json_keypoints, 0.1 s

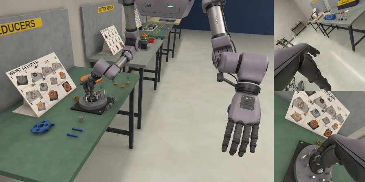R 262 -359 102, -1 0 -100, -17 -99 0, 4, tips 15 37 125, 21 56 125, 5 56 125, -12 42 57, -28 39 52. L 592 425 300, 0 0 -100, -100 0 0, 96, tips 15 12 123, 26 -105 124, 5 -106 125, -16 -106 122, -40 -102 103. Base. Camera 1140 360 692, -81 -36 -46, -42 91 3
{"right": {"points": [263.4, -359.2, 222.0, 264.4, -347.6, 102.0, 260.4, -371.0, 102.0], "thumb": [14.7, 36.9, 124.6], "index": [21.2, 55.6, 125.4], "middle": [5.0, 55.8, 125.5], "ring": [-11.7, 42.3, 56.8], "little": [-27.6, 39.3, 51.8]}, "left": {"points": [592.5, 424.7, 419.9, 534.5, 424.7, 299.9, 650.5, 424.7, 299.8], "thumb": [15.0, 12.0, 123.1], "index": [25.9, -105.4, 124.4], "middle": [5.0, -106.2, 125.3], "ring": [-16.1, -106.3, 121.7], "little": [-39.7, -102.0, 103.2]}, "base": [0.0, 0.0, 0.000]}

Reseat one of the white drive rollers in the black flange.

{"right": {"points": [262.1, -357.5, 217.8, 262.6, -347.4, 97.8, 260.5, -367.3, 97.8], "thumb": [15.1, 43.3, 123.0], "index": [21.2, 51.5, 124.3], "middle": [5.0, 51.8, 123.5], "ring": [-11.5, 41.9, 56.8], "little": [-27.5, 39.9, 52.1]}}
